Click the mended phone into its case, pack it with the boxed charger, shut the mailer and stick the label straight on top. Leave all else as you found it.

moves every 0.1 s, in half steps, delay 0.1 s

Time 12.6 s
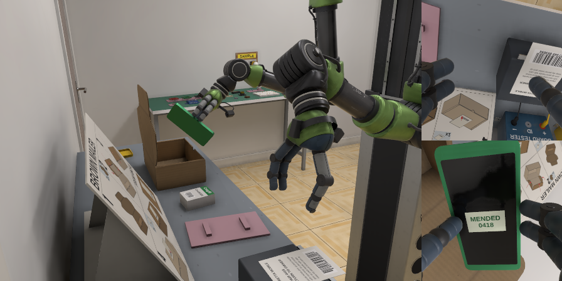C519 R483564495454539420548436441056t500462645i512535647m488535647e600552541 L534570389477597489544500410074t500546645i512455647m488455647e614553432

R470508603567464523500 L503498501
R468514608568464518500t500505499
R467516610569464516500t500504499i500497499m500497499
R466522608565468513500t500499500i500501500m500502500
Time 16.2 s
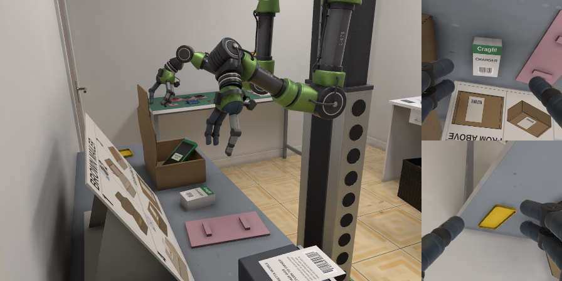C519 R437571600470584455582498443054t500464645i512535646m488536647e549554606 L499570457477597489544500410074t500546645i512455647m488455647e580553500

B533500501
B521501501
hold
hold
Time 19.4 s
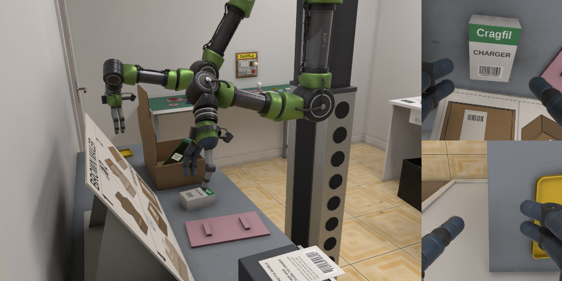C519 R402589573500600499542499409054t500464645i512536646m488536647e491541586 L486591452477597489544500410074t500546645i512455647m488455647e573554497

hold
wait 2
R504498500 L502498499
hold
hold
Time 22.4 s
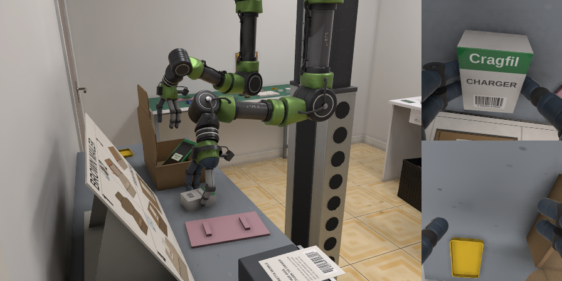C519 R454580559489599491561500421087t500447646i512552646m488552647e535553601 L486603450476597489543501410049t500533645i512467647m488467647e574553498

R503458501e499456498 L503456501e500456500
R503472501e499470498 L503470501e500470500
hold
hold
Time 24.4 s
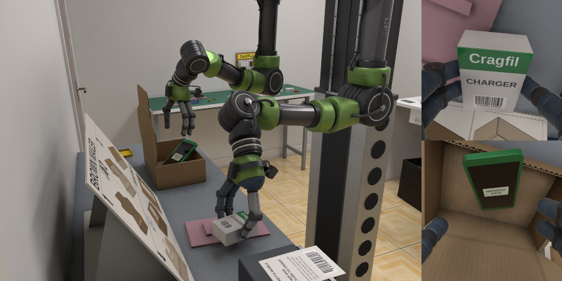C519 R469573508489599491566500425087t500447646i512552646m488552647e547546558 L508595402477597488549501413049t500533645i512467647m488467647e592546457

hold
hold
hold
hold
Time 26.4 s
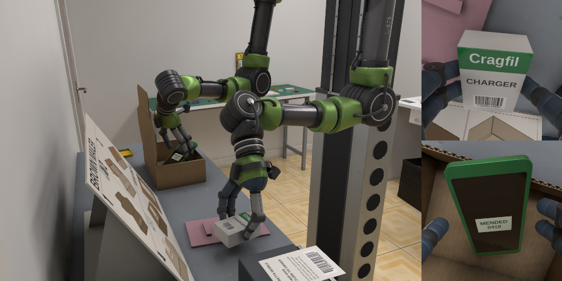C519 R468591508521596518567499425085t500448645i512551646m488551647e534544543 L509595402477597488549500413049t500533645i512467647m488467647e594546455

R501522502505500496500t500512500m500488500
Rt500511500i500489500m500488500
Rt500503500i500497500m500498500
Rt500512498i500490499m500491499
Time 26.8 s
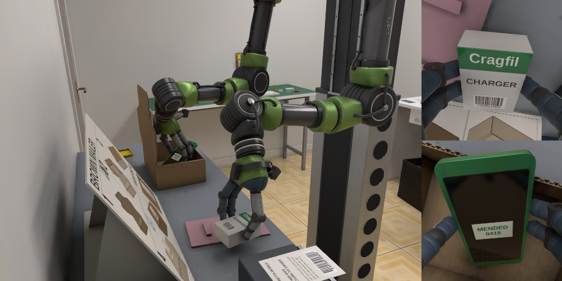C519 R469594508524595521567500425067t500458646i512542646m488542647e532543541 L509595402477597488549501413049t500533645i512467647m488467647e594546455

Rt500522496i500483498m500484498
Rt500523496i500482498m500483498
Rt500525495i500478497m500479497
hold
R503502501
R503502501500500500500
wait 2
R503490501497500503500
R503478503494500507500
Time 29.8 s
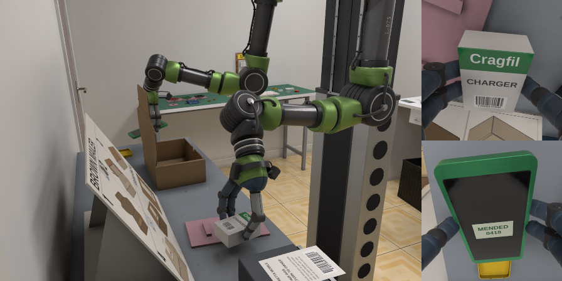C519 R434586564492599493548497412064t500460645i512541646m488541646e532544555 L509595402477597488549500413049t500533645i512467646m488467646e594546455

R366512543505510496500
R384510533505508496500
R414506522504506499500
R442500512
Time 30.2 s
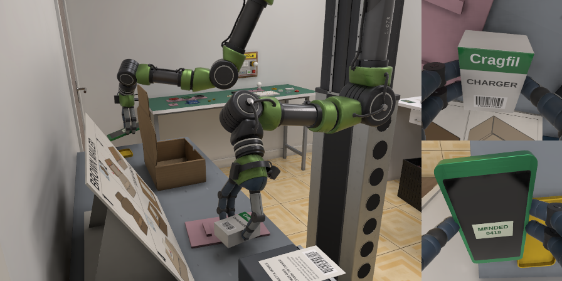C519 R408590573496600496542498409064t500460645i512541646m488541646e503534557 L508595402477597488549500413049t500533645i512467646m488467646e594546455

R472496505
R489496500
hold
hold
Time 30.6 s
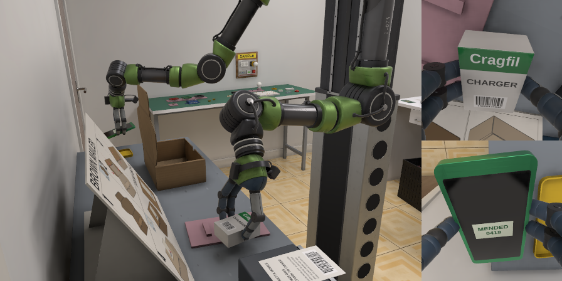C519 R403591574495600497541499409064t500460645i512541646m488541646e499532557 L509595402477597488549500413049t500533645i512467646m488467646e594546455

hold
hold
R502496499
R501494497
hold
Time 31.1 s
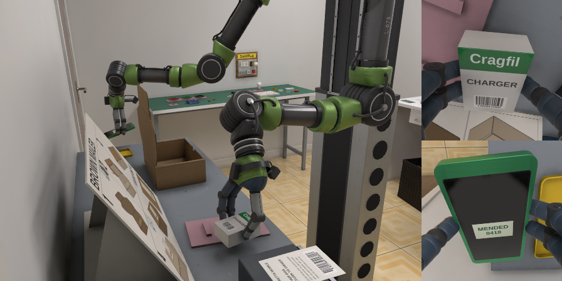C519 R402591574495600497541499409064t500460645i512541646m488541646e499532557 L509595402477597488549500413049t500533645i512467646m488467646e594546455

hold
hold
R503500486
R505504470498502505500
R506510439495502509500
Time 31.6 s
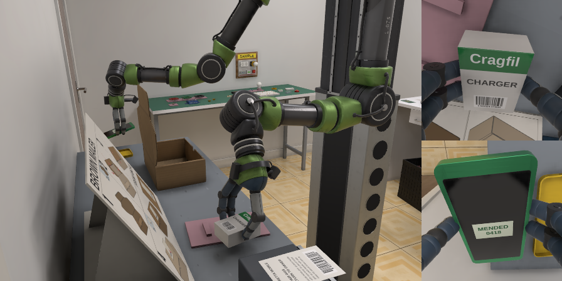C519 R402590573495600497541499409064t500460645i512541646m488541646e499532557 L509595402477597488549500413049t500533645i512467646m488467646e594546455

R508516413493502514500
R511520388491500516500
R511522382490500519500
R510526401491500516500
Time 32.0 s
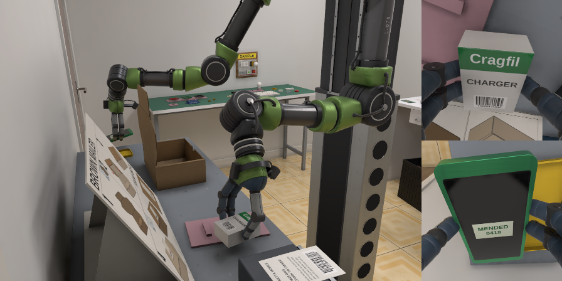C519 R403594557487599493540499409064t500460645i512541646m488541646e505535551 L509595402477597488549500413049t500533645i512467646m488467646e594546455

R507528431494500511500
R505530464496500506500
R503530486
R503524497
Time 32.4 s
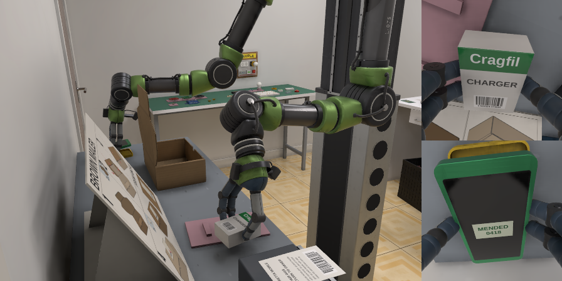C519 R404598546481598490540498409064t500460645i512541646m488541646e507536549 L509595402477597488549500413049t500533645i512467646m488467646e594546455

R503518501
R503510501
R503508501t500519497i500483498m500484498
Rt500506500i500494500m500495500
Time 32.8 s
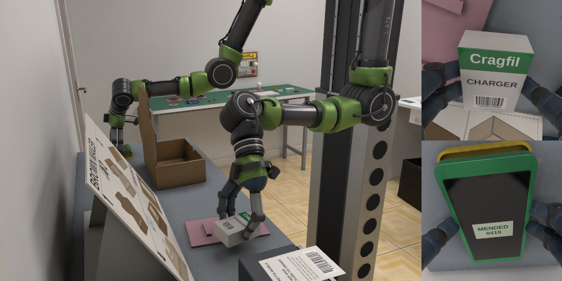C519 R404603546481598489541498409064t500460645i512541646m488541646e506536549 L509595402477597488549500413049t500533645i512467646m488467646e594546455

Rt500499500i500501500m500501500
Rt500498500i500502500m500502500
Rt500497500i500503500m500503500
Rt500496500i500504500m500504500
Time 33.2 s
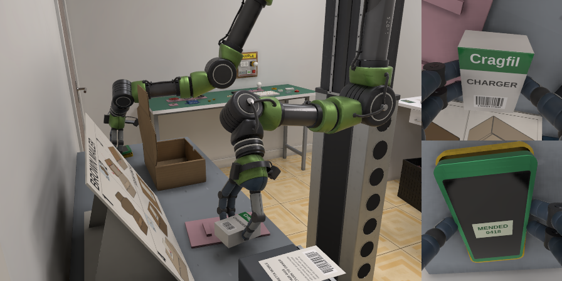C519 R404603546481598489541498409068t500457645i512543647m488543647e506535549 L509595402477597488549500413049t500533645i512467646m488467646e594546455

Rt500495500i500503500
Rt500497500
hold
hold
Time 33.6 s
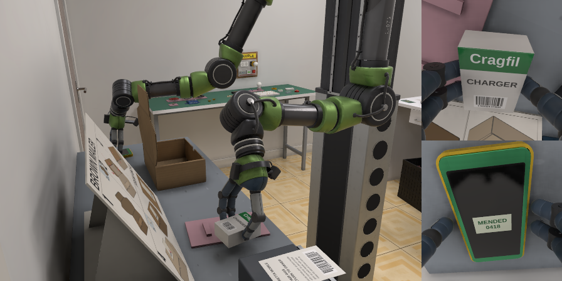C519 R404603546481598489541498409076t500453645i512546647m488546647e506535549 L509595402477597488549500413049t500533645i512467646m488467646e594546455

R502490499t500505500i500496500m500496500
R499482498502500495500t500512500i500488500m500488500
R491482495510498483500t500512500i500488500m500488500
R486488491517498472500t500512500i500488500m500488500
R483492490518498469500t500512500i500488500m500488500
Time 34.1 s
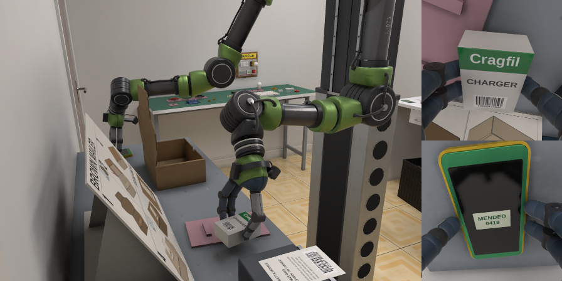C519 R403601545484598491541498409058t500462645i512537647m488538647e504534548 L509595402477597488549500413049t500533645i512467646m488467646e594546455

R488494492514498475500t500503500i500497500m500497500
Rt500511497i500491498m500491498
Rt500501500i500499500m500499500
Rt500509498i500493499m500493499
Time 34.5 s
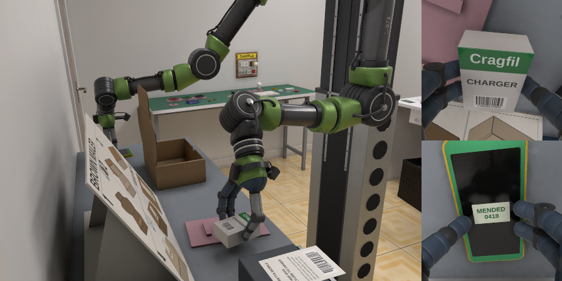C519 R401601544499600500542500409039t500472645i512528646m488529646e492526545 L508595402477597488549500413049t500533645i512467646m488467646e594546455

Rt500499502i500499501m500499501
Rt500505499i500496499m500496499
Rt500497501i500501500m500501500
hold
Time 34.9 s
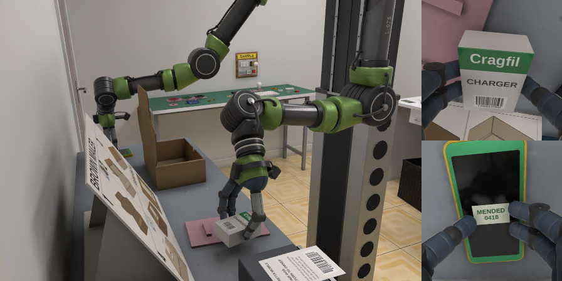C519 R401601544500600500542500409030t500476645i512524646m488524646e492526545 L509595402477597488549500413049t500533645i512467646m488467646e594546455

Ri500502501
Ri500501501m500501501
hold
R503500501
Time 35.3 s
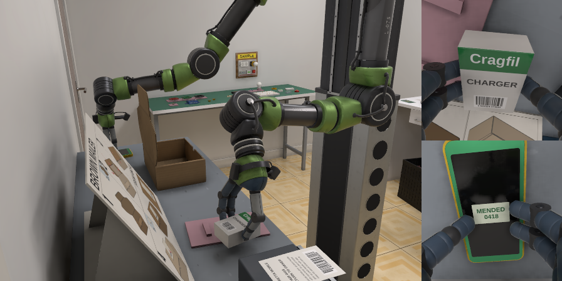C519 R401601544500600500542500409034t500474645i512525647m488526647e492526545 L509595402477597488549500413049t500533645i512467646m488467646e594546455

R502504499
R502510499
R502516499
R503520501
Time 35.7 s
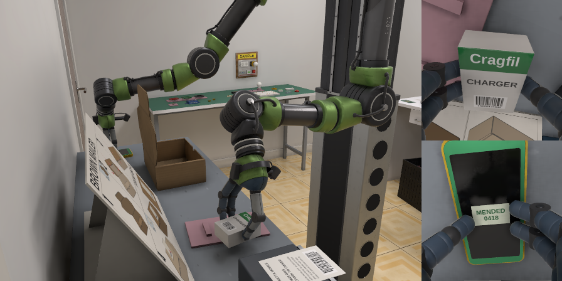C519 R401602544500600500542500409034t500474645i512525647m488525647e491526544 L509595402477597488549500413049t500533645i512467646m488467646e594546455

R503518501
R504522500
R504524500
hold
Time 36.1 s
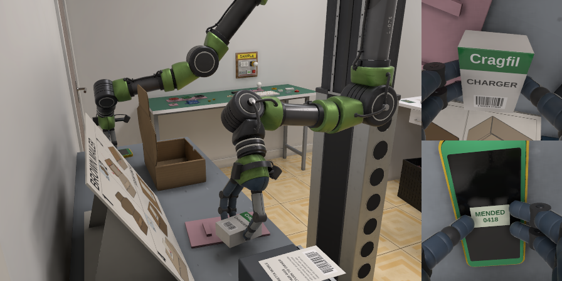C519 R401603544499600500542500409034t500474645i512525646m488525646e490525544 L509595402477597488549501413049t500533645i512467646m488467646e594545455

R503524503t500500501
hold
Rt500503500i500498500m500497500
Rt500506498i500495499m500495499
R503520503
R503512503t500506499
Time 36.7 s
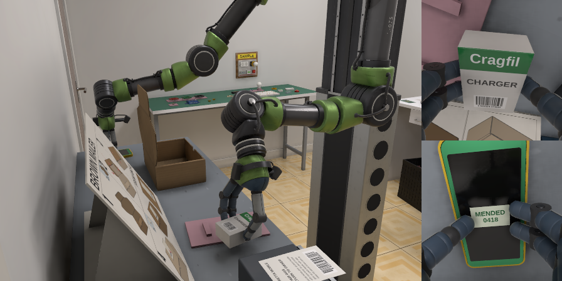C519 R401603544499600500542500409033t500475644i512525646m488525646e490524544 L509595402477597488549501413049t500533645i512467646m488467646e593546455

R503502503i500496500
R503498503t500495501i500504501m500503501
R503494503t500480502i500518502m500518502
R503492503t500470502i500528502m500528502
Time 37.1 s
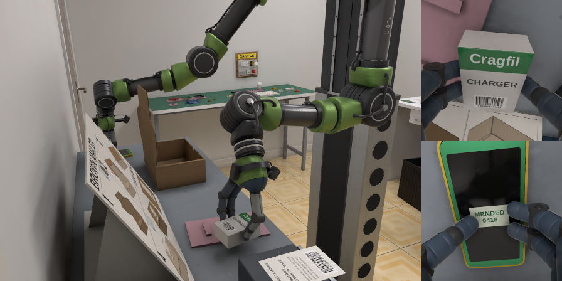C519 R401603544500600500542500409030t500477644i512524645m488523646e490525544 L508595402477597488549500413049t500533645i512467646m488467646e593546455

R505490502t500472500i500527500m500528500
R507488501t500485499i500519498m500520498
R504486500i500507499m500507499
R502488499t500499500i500501500m500501500
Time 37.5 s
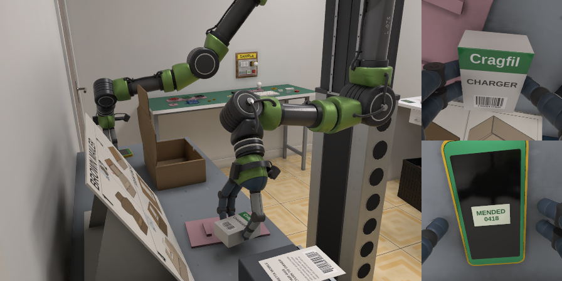C519 R401602544500600500542500409089t500447645i512553646m488553646e491526545 L509595402477597488549500413049t500533645i512467646m488467646e594546455

R502490499
R502490499
R503490501m500499500
R503490501
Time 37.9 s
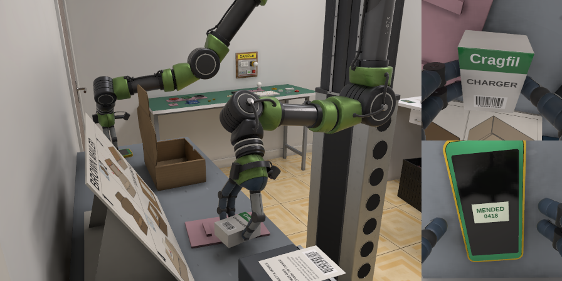C519 R401600544500600500542500409089t500447645i512552647m488553647e492526545 L509595402477597488549500413049t500533645i512467646m488467646e594546455

R503492501
R503492501
R502492499
R502492499
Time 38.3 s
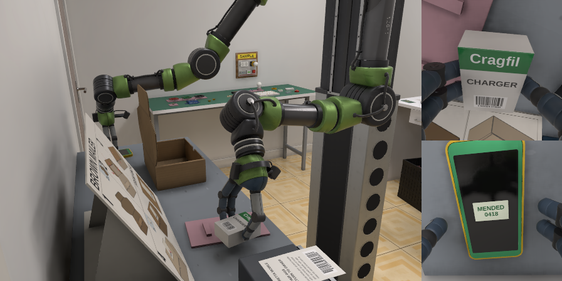C519 R401599544500600500542500409088t500447645i512552647m488552647e492526545 L509595402477597488549500413049t500533645i512467646m488467646e594546455

R502492499497500499500
hold
hold
R503496501
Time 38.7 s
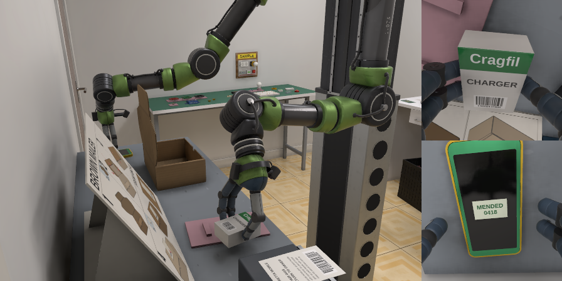C519 R401598544500600499542499409088t500447645i512552647m488552647e492526545 L509595402477597488549500413049t500533645i512467646m488467646e594546455

hold
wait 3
R503500501
hold
hold
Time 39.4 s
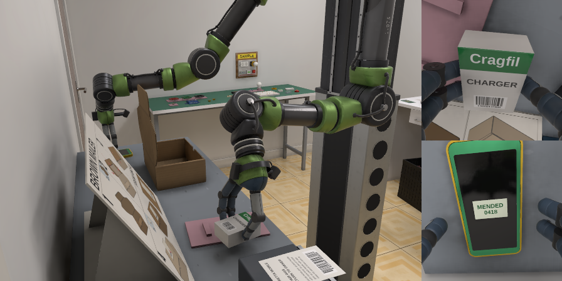C519 R401598544500600499542499409088t500447645i512552647m488552647e492526545 L509595402477597488549500413049t500533645i512467646m488467646e594546455

R503498501
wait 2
R503510501
R502522499502500499500
R502532499
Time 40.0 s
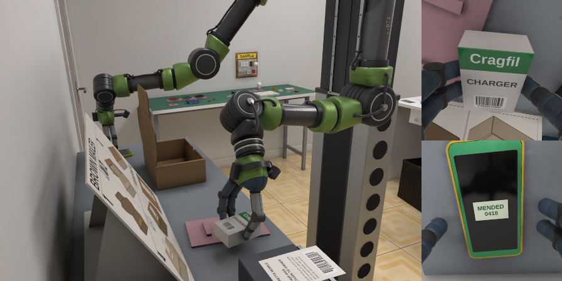C519 R401599544500600499542499409088t500447645i512552647m488552647e492526545 L509595402477597488549500413049t500533645i512467646m488467646e594546455

R502536499t500505500i500496500m500496500
R503536501t500513500i500488500m500488500
R503532501i500488500m500488500
Rt500501500i500499500m500499500
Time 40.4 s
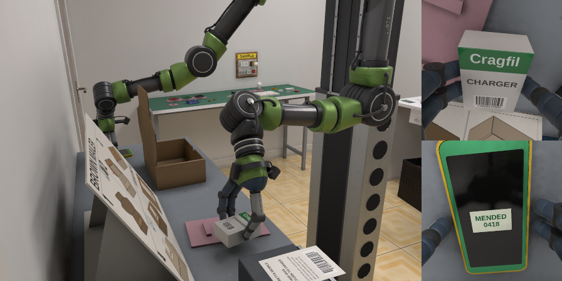C519 R401606544501600500542499409073t500455645i512545646m488545646e489524544 L509595402477597488549500413049t500533645i512467646m488467646e594546455

R504514500t500506500i500496500m500495500
Rt500516499i500489500m500488500
Rt500526496i500482499m500481499
Rt500525496m500481498
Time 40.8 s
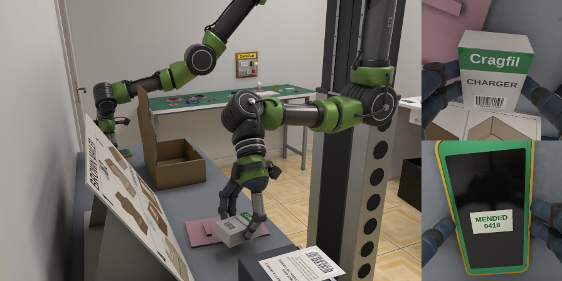C519 R401606544500600499542499409071t500456645i512545646m488545646e488523544 L509595402477597488549501413049t500533645i512467646m488467646e594545455

Rt500526495i500478497m500478497
Ri500477497m500477497
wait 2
R504500500 L496496510500508500500
R505486502 L490492523500518500500
R509460505 L482484546500534500500
